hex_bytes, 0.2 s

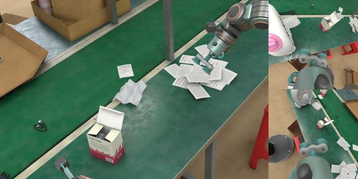R 143 673 953, -64 75 -18, -57 -31 76, 40. L -193 751 556, -17 78 60, 93 -9 37, 40. Camera 1069, -6 61 79, 100 10 0

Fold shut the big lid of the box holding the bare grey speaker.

7959049AF7487F298D0008018018017FF800801000
